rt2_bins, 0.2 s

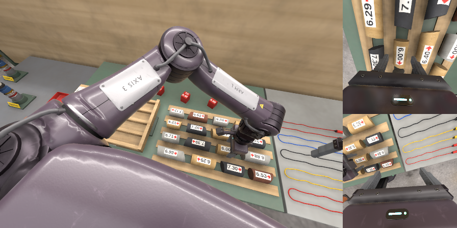R 409 -370 256, 0 0 -100, -1 -100 0, 110. L 409 -123 64, 0 0 -100, 98 20 0, 63. Base. Head 26 57. Camera 119 27 652, 49 24 -84, 43 -90 0

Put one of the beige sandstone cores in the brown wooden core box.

0 128 128 128 128 128 128 0 128 128 111 128 128 128 109 128 128 128 128 128
